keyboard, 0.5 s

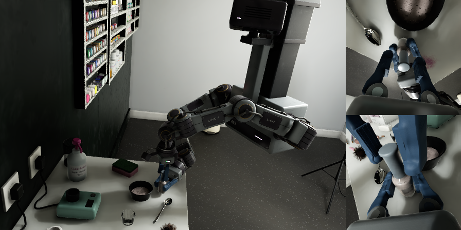R 29 685 929, -55 27 -79, -82 0 57, 23. L 30 632 931, 0 100 0, -34 0 94, 36. Base. Camera 718, 4 39 92, 99 -11 0

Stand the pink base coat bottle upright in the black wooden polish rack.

R> d2 r26 w17 e1 x23 L> d15 r58 s9 q8
